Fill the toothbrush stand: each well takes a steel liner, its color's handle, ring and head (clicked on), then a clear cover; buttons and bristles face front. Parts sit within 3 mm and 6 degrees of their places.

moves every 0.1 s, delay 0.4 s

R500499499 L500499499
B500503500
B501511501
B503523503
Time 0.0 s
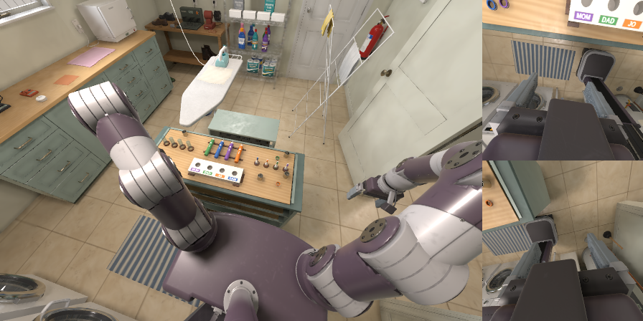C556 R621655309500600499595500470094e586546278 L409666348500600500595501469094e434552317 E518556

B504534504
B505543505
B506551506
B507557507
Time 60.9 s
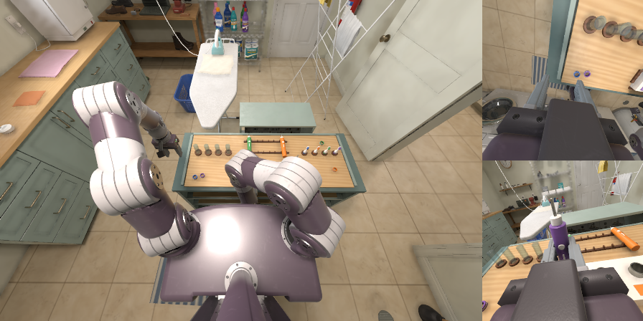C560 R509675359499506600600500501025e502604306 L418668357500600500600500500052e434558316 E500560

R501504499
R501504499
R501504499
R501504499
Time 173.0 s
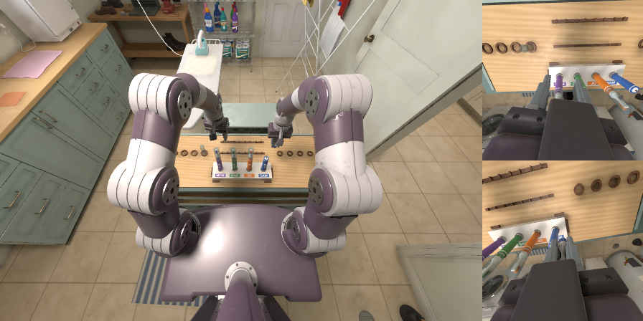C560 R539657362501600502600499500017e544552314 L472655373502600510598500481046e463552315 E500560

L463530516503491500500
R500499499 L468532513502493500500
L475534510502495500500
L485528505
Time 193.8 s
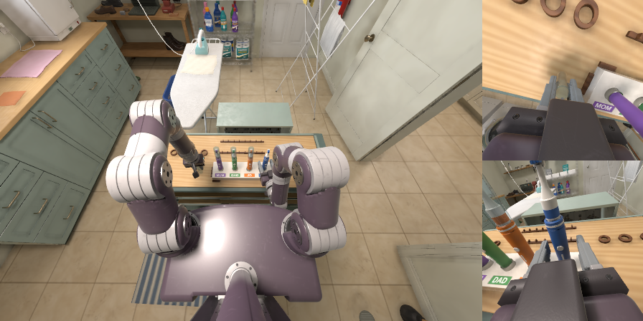C560 R531686358483517597598500517054e538610318 L441698355499599514599500513025e445575326 E500560

R497499501500493500500 L500491500
R498499500500490500500 L501482499
R499499499500488500500 L502471499
R499499498500486500500 L504463499
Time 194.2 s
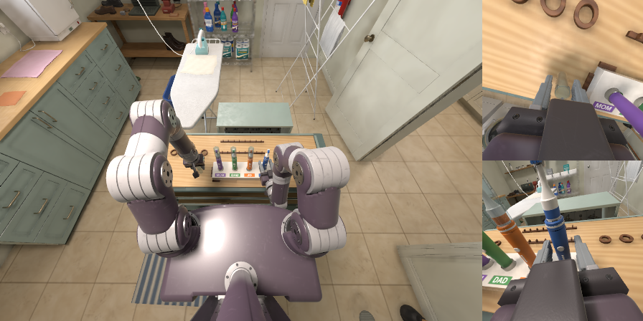C560 R531686359482517597598500518046e538610319 L441698355499599514599500513040e445575326 E500560

R499499498500485500500 L506460499
R499499498500486500500 L507459499
R498499498500487500500 L507459500
R498500498499488500500 L507459500
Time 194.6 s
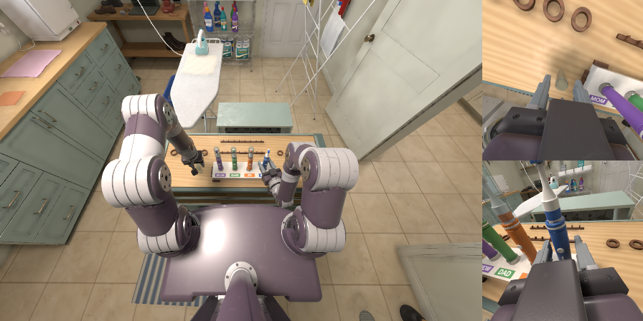C560 R530686359467517593594500533046e548610320 L442689355499599514599500513046e446569323 E500560

R499500498499491500500 L507459499
R500499499500494500500 L509459499
L514457500
L520457500498501499497
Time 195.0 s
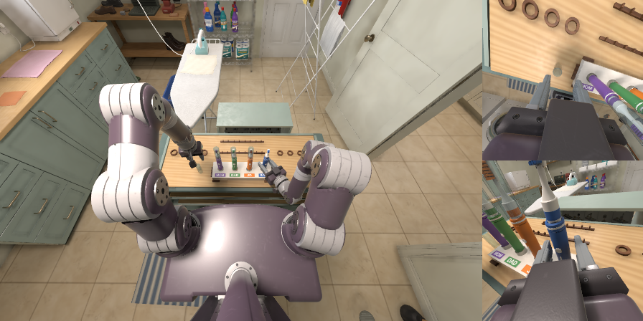C560 R529686359449517584586500552046e560609320 L445671355498599515599500513046e448556313 E500560

L530462500
L540470500498502499500
L547481500498502499500
L551491499497502499500
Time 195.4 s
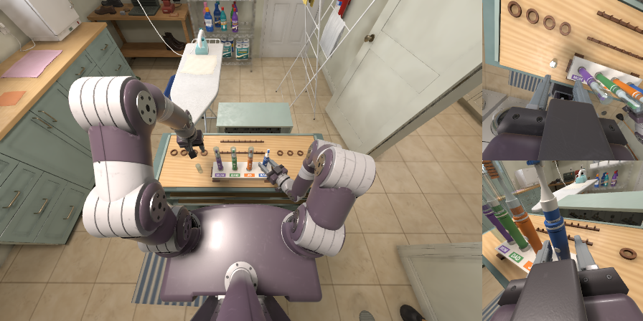C560 R529686359443517580582500558046e565608319 L450652355498599514599500512045e452545302 E500560

L552497499497503499500
L552501499498503499496
L553502498498503498500
R499499498 L553502498498503498500
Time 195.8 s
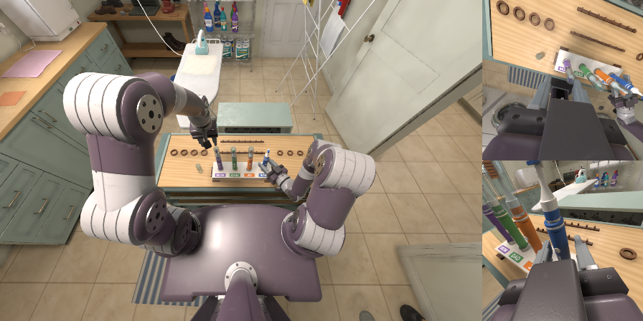C560 R529686359443518580582500558046e565608320 L468641355499599512599500510043e458540296 E500560

L553502498498503498500
L553502499498503498500
L553502499498502498500
L552502499499502498500
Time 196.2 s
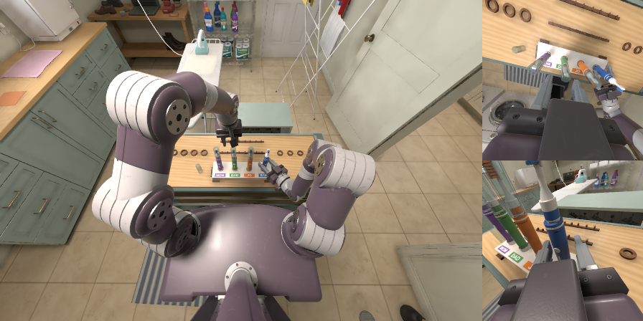C560 R529686359443518580582500558046e565608319 L491641355500600508600499506039e467543299 E500560

L550504499499502498500
L545506499499502498500
L530510498
L513513498
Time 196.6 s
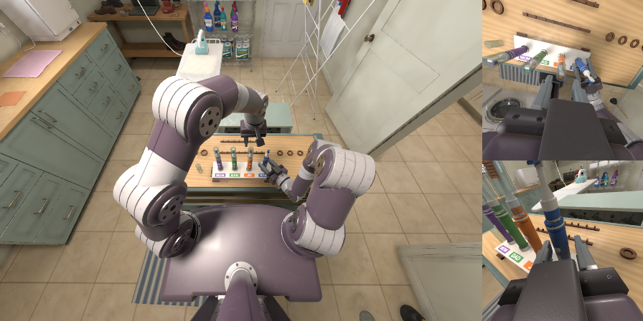C560 R529686358443518580582500558046e564608319 L514642355502600505600498502039e478548304 E500560

L503509499
hold
hold
hold
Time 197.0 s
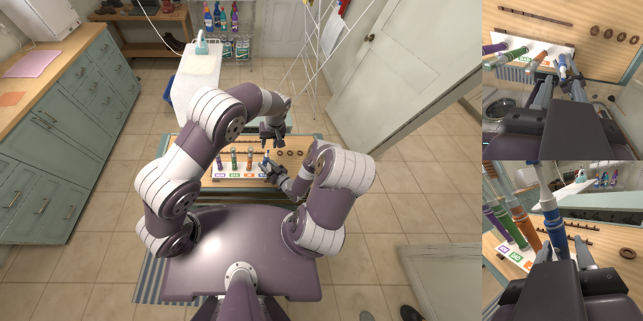C560 R529686358443518580582500558046e564608319 L530646355503600504600497500039e488555307 E500560

R499499499500500500492 L500505499499500500500e504499505
R499499498 L500512498498500501500
L499522498498500502500
R499500499500500500479 L498531498498500502500
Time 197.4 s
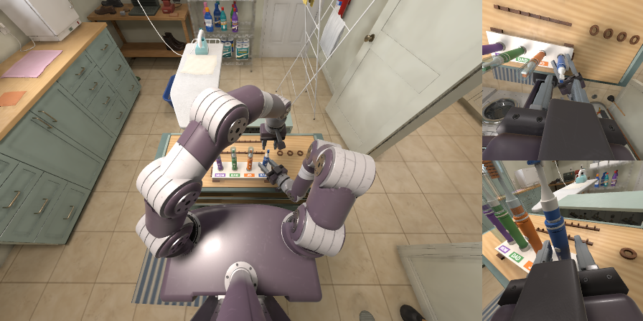C560 R529686358443518580582500558046e564608319 L531647356503600504600497500039e490556308 E500560

L498531499
L498527499
L499520498500500500500
L499514498
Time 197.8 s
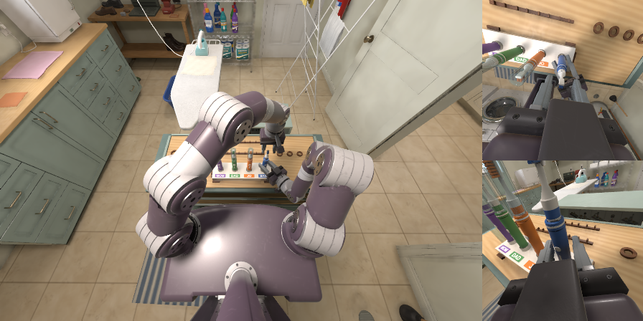C560 R529688358443518580582500558025e564610319 L531657355501600501600499500039e492561311 E500560

R499499499500500500490 L499507499
L499501499500500500470
L499499499
R499500499
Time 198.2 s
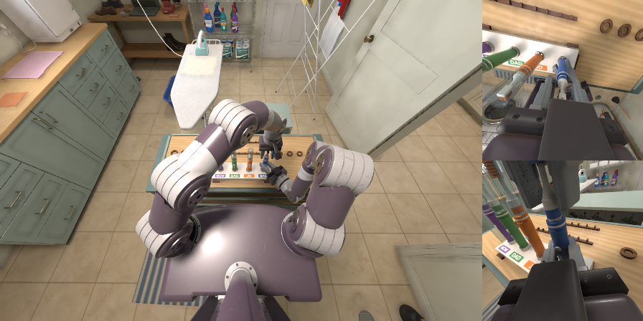C560 R529688358443518580582500558025e564610319 L531668355500600500600500500039e495568314 E500560

hold
hold
hold
hold
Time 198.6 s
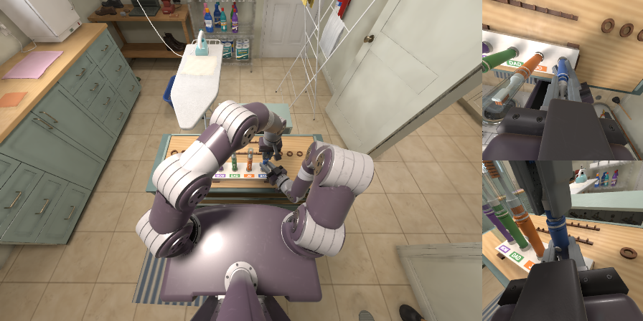C560 R529688358443518580582500558025e564610319 L531669355500600500600500500018e495569315 E500560

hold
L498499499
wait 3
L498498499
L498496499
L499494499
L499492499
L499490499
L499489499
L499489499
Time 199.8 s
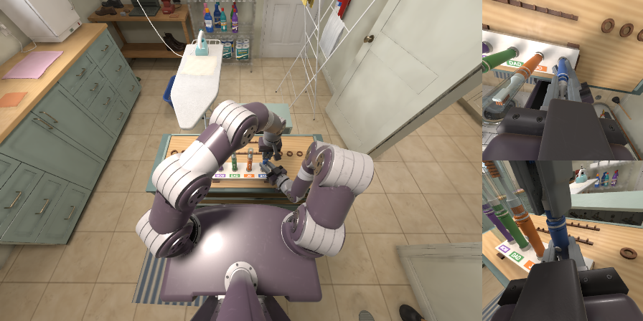C560 R528688358443518580582500558025e564610319 L531669355500600500600500500018e495569315 E500560

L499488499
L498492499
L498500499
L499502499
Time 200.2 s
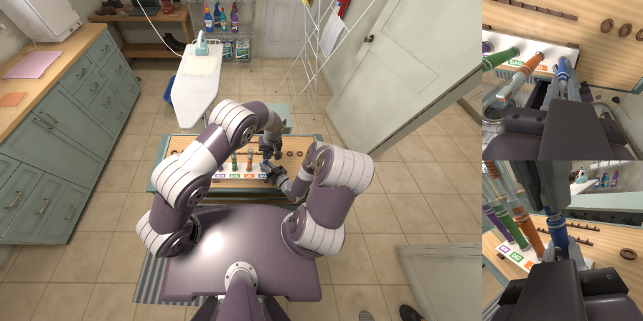C560 R529688358443517580582500558025e564610319 L531668355500600500600500500018e495568314 E500560

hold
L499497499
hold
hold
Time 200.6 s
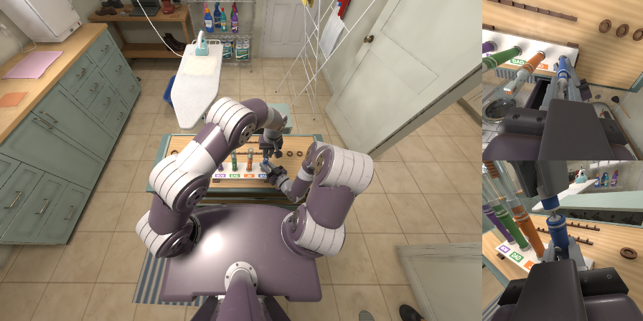C560 R529688358443517580582500558025e564610320 L531664355500600500600500500019e494566314 E500560

R500500499500502500500
R500500499500504500500
R500500499500506500500
R500500499500507500500
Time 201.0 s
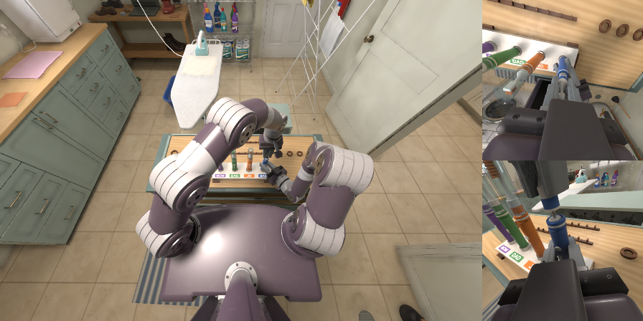C560 R529688358443517580582500558025e564610319 L531665355500600500600500500018e494566314 E500560

R499500499500507500500
R500500499500507500500
R500500499500505500500 L499499499
R500500499500503500500
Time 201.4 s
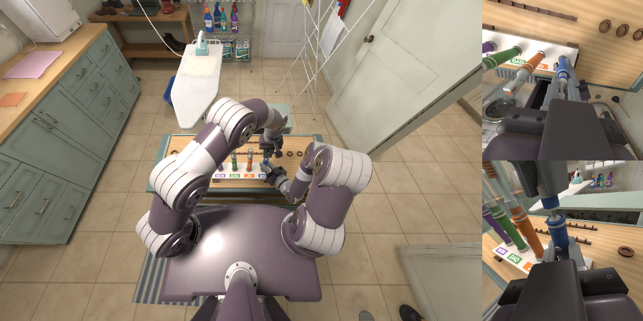C560 R529688358448517583585500553025e562610320 L531664355500600500600500500018e494566314 E500560

R499500498500502501500
hold
hold
R499500498499500500500
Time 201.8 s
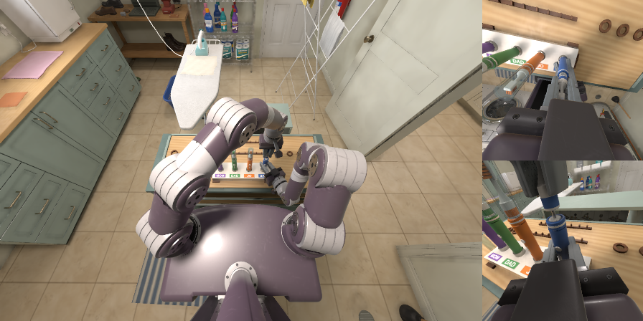C560 R529688359456517588589499545025e557611320 L531664355500600500600500500018e494566314 E500560

L499500499
L499501499500499501500
L499503499
L499505499
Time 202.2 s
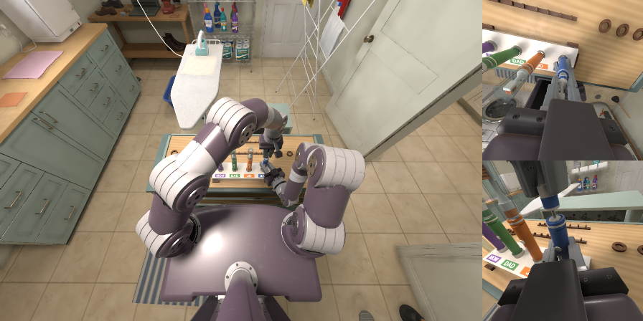C560 R529688359457517589590500543025e556611320 L531664355500600500600500500018e494566314 E500560

L499505499
L499505499
L499506499
L499507499
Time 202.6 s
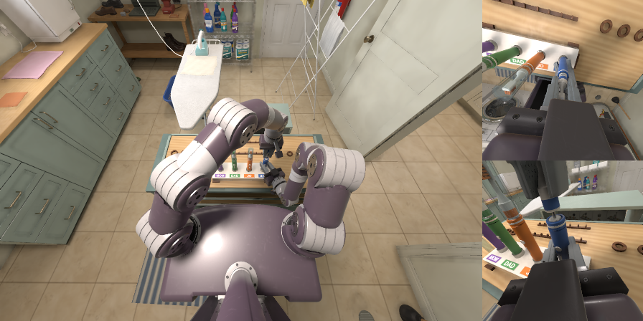C560 R529688359457517589590500543025e556611320 L531665355499600500600501501018e495567314 E500560

L499509499
L499510499
L499509499
L498509499
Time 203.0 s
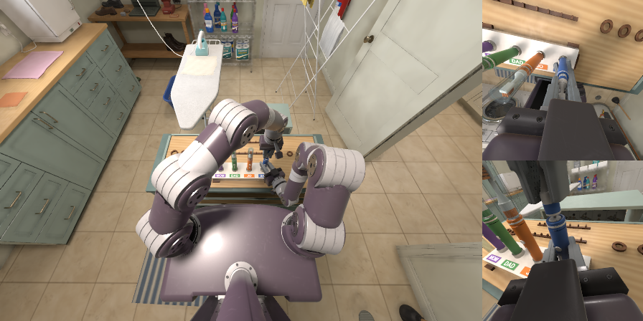C560 R529688359458517589590500543025e556611320 L531666356499600500600501501018e495567314 E500560

hold
R499499499500500500500 L499496499
L499496499
R500500500
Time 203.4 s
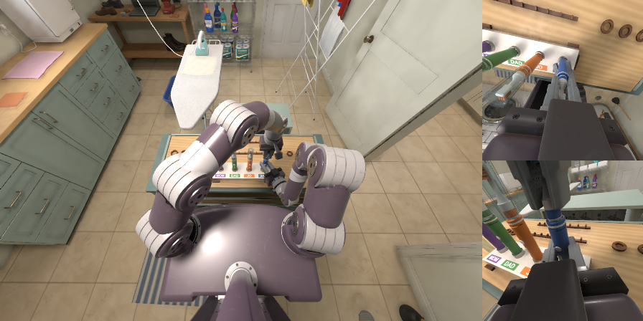C560 R530688359458517589590500543025e556611320 L531668356499600500600501501018e496568315 E500560

hold
hold
hold
hold
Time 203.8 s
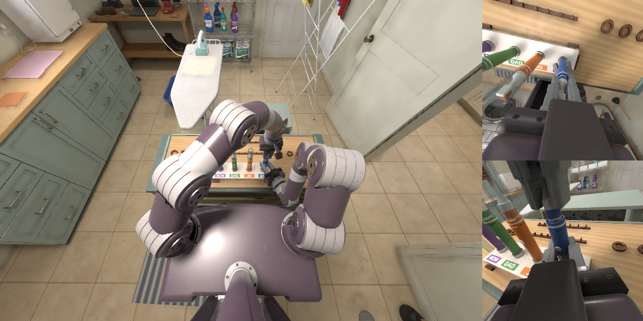C560 R529688359458517589590500543025e556611320 L531667355499600500600501501018e495568314 E500560

L498496499500500501500
hold
L498495498
hold
hold
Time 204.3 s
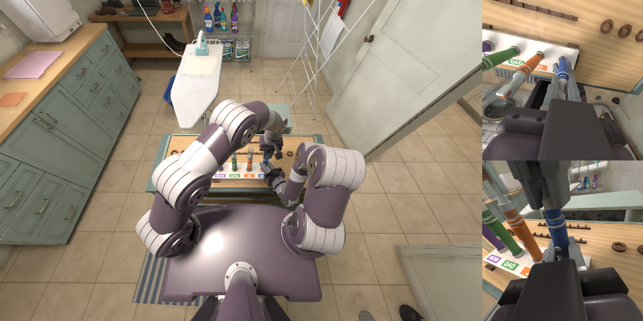C560 R529688359457517589590500543025e556611320 L531667355499600500600501501018e495568314 E500560

hold
hold
hold
L499498499
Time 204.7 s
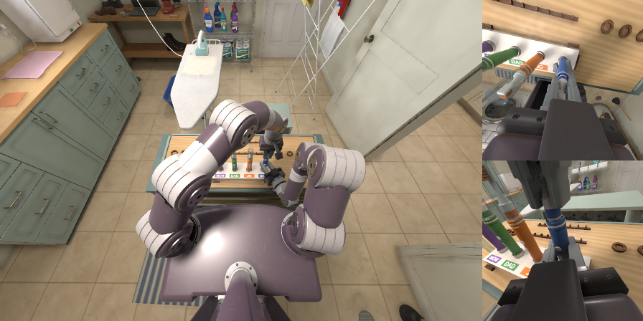C560 R529688359457517589590500543025e556611320 L531667355499600500600501501018e495568314 E500560

L499502499500500500510
L498502499500500500509
hold
L499503499500500499500
L499505500501500498500
L499504500
hold
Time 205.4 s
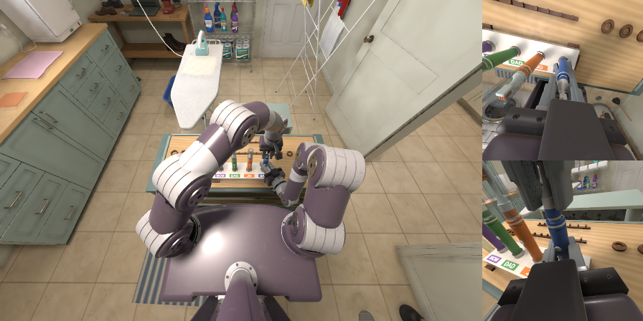C560 R529688359457517589590501543025e556611320 L531668355499600500600501501027e496568314 E500560

hold
L499499499500500500483
hold
hold
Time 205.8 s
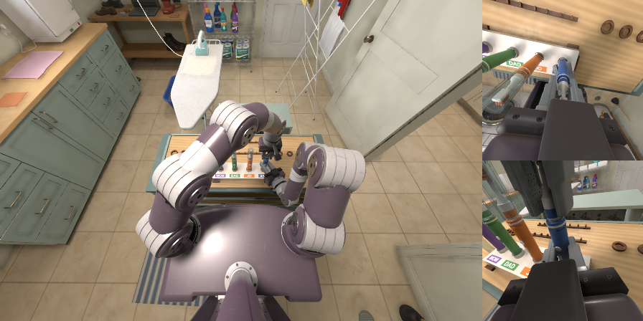C560 R530688359458517589590501543025e556611320 L531670356500600501600500501027e496569315 E500560

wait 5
L499500499
L499502499
L499503499
L498505499
L498506499
L498507499
L498508498
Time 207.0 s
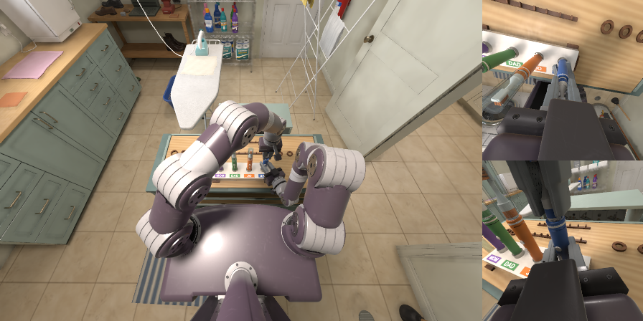C560 R529688359457517589590500543025e556611320 L531670356500600501600500501018e496569315 E500560

hold
hold
hold
hold
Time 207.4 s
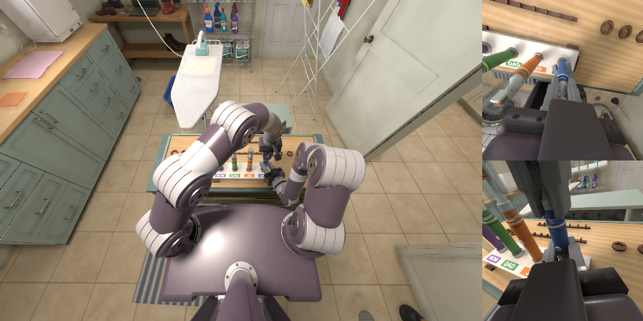C560 R530688359458518589590500543025e556611321 L531670356501600501600499501018e496569316 E500560

L498504499
L498501499
L498498499
L499495499
L499493498
L499491498
L499490499
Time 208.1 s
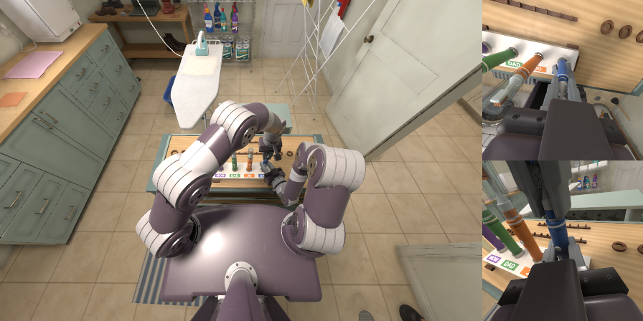C560 R530688359458518589590500543025e556611320 L531670356501600501600499501018e496569315 E500560

L499490499
L499490499
L499487499
L498487499
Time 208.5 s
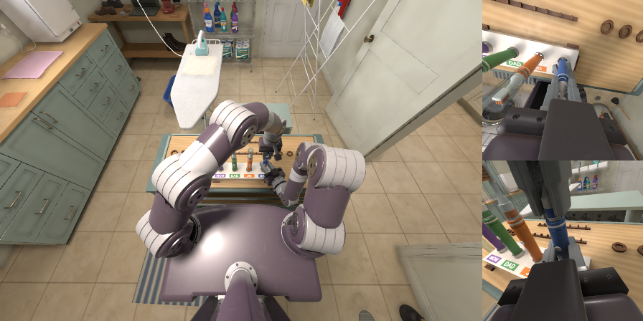C560 R529688359457517589590500543025e556611320 L531669355500600501600500501018e495568314 E500560

L499489499
L499492499
L499492499
hold
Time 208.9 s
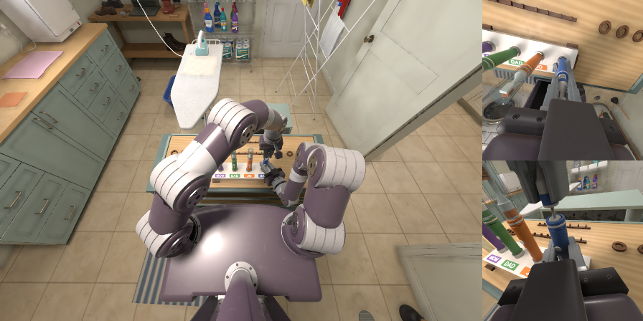C560 R529688359457517589590500543025e556611320 L531666355500600501600500501018e495566313 E500560

hold
hold
L499500500
L500502499
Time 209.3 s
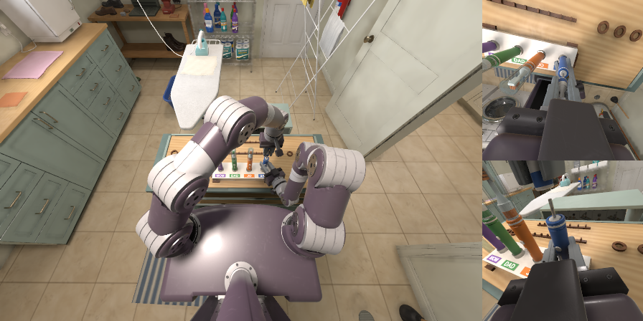C560 R530688359457517589590501543025e556611320 L531662355500600501600500501018e494564313 E500560

L500504499500501500500
L500504499
L500504499500501500500
L499505499
L499505499
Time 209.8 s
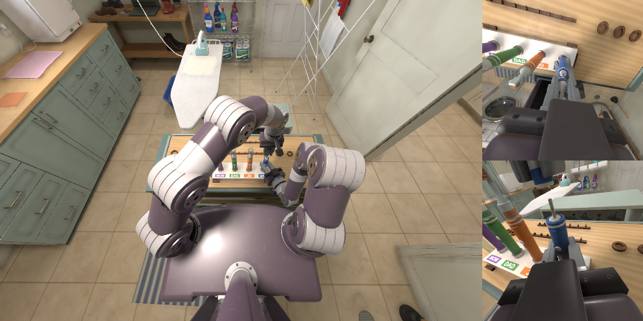C560 R530688359457517589590501543025e556611320 L531661356500600500600500501018e494564313 E500560

L499504499
L499505499
L499505499
L499504499
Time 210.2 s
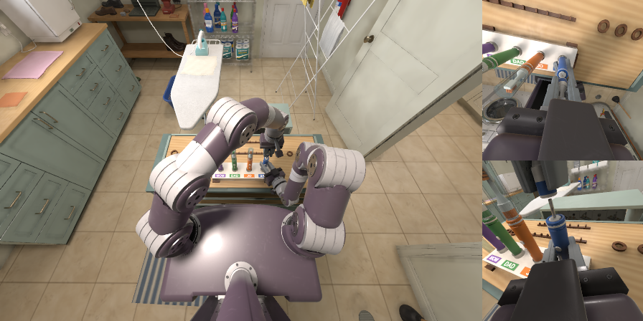C560 R530688359457517589590501543025e556611320 L531664356500600500600500500018e495566313 E500560

L499505499
L499506499
L499507499
L499506499
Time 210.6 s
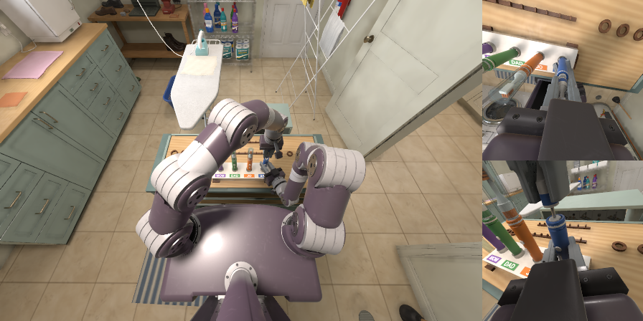C560 R530688359458517589590501543025e556611320 L531666356500600500600500500018e495567314 E500560

L499506499
L499508499
L499510499
L499509499
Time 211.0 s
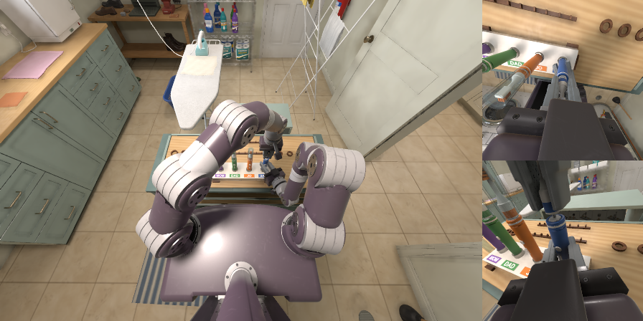C560 R530688359458517589590501543025e557611320 L531668356500600500600500500018e496568315 E500560

L499506499
hold
hold
hold
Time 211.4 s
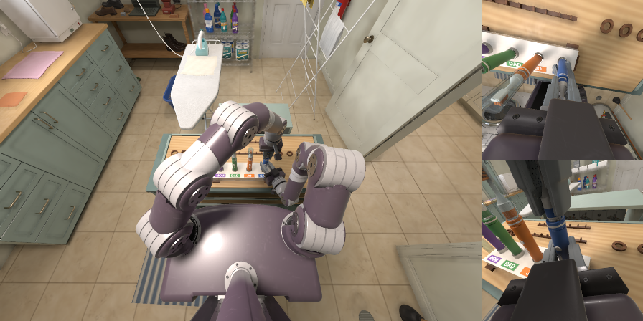C560 R530688359458517589590501543025e557611320 L531670356500600500600500500018e496570315 E500560

L499503499
R499499499500500499527 L499501499500500500521
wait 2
R499498499 L499498499
L499496498
L499490499
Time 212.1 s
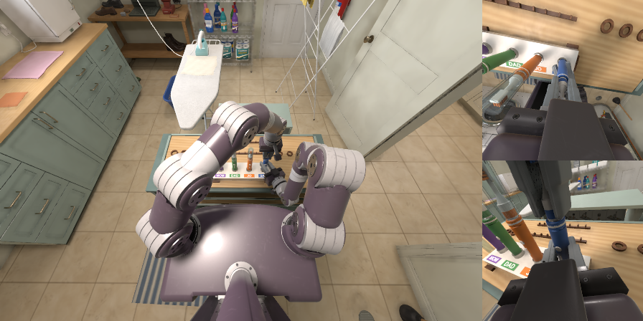C560 R530688359458518589590501543033e556611320 L531670356500600501600500500018e496569315 E500560

R499499498 L499481499
R502497492 L499465499
R506495485 L497453499
R513492479500501500500 L484454498
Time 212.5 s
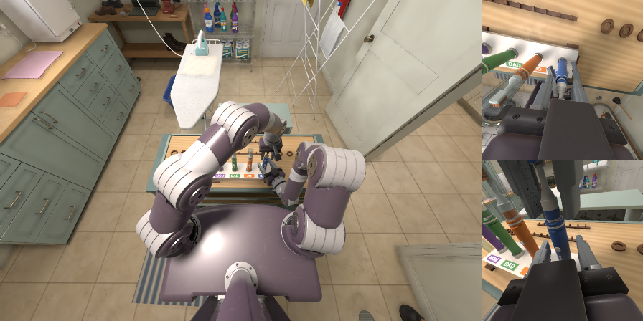C560 R529688359458518589590500543052e556611320 L531670355500600500600500500039e496569315 E500560

R520489476499503500500 L470461498500499500503
R530489486497509500500e530488490 L457475498501498500500e486484494
R538490498495514499500 L447487499502498501500e469480490
R541490505495516499500 L442494500502498500500e469481489
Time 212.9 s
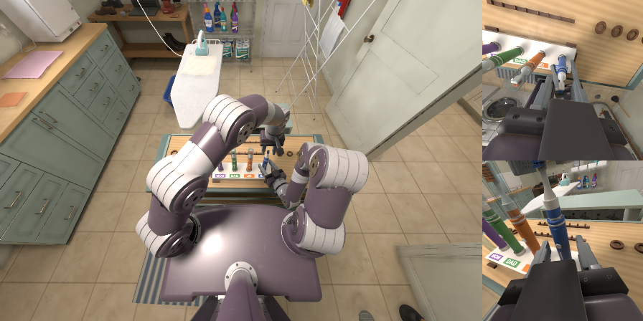C560 R531687355458518589590500543052e559610318 L531656355500600501600500500039e493561311 E500560

R542490507495517499500 L442496499502498501500e471484490
R543490506494518499500 L443496498503497501500
R544490506494518499500 L443496498503497501504
R542490505494517499500 L443496498503497501500
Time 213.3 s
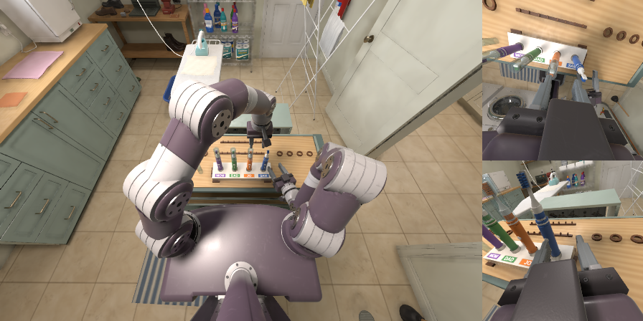C560 R544683350469523592595501531052e571604314 L514645356500600503600500502042e480550306 E500560

R539490505494516499500 L443497499503496501500
R530492504496513499500 L443498499503496501500
R519495502497509499500 L443501499502497502500
R509497501 L446512499502498502500
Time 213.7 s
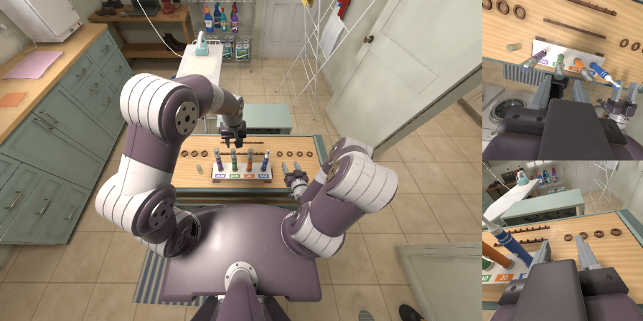C560 R563679353494531595600502506052e576595312 L489644355501600507600499506046e468544301 E500560

R503499500500502500500 L451524499502498501500
R501499500 L461535498502498501500
L470544498
L479550498501499501500
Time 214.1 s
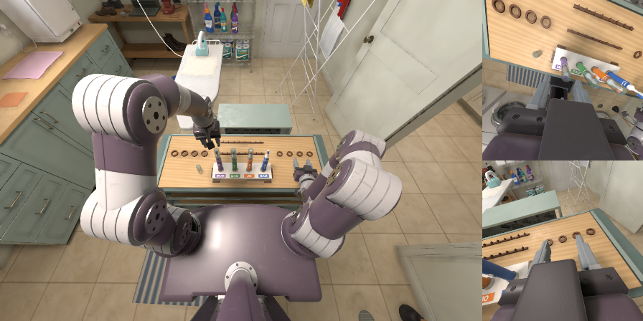C560 R576676354511538592599500488052e576587311 L465643355500599511599499510046e457542297 E500560

L485552498
L488552498
L489549498
L492538498
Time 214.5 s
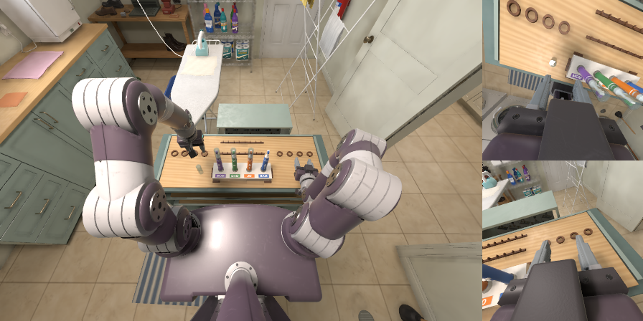C560 R577676355512538592599501486052e576587311 L448658355499599513599499513046e451547304 E500560

L495524498
L498511498
L499502498
hold
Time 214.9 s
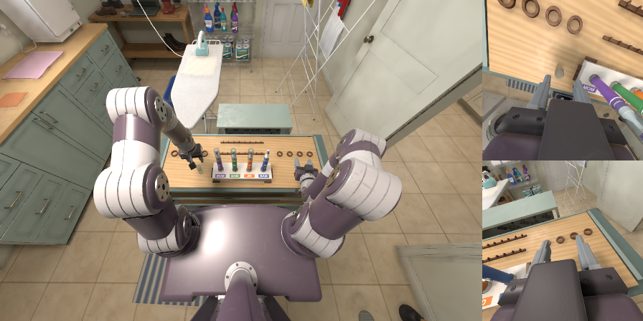C560 R577676355513538592599500486052e576587311 L443678355499599513599499513046e446562318 E500560

L500500499
L500501499
L500506499
L500512499
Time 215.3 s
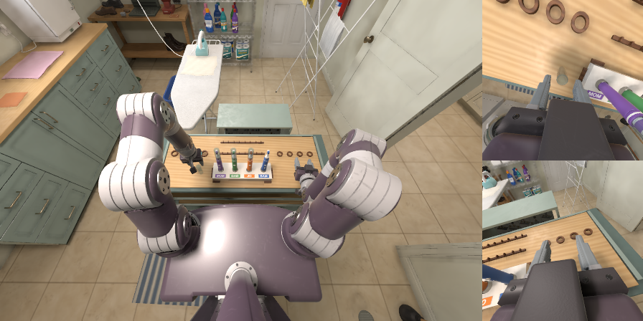C560 R577676355513538592599500486052e576587311 L441687355499599514599499513046e445566321 E500560

L499522499
L499529499
L500524499
L500515499501500501475
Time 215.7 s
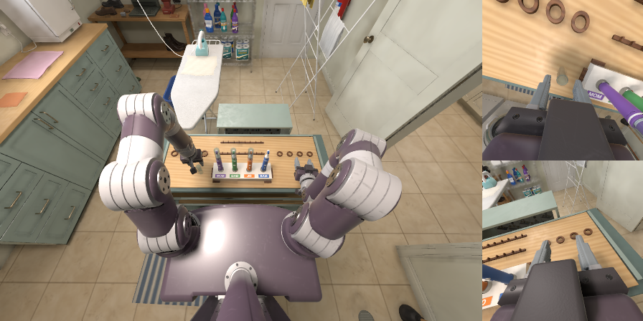C560 R577676355513538592599500486052e576587311 L441689355499599514599500513046e445568321 E500560

L500507499
L500502498
hold
L499501499
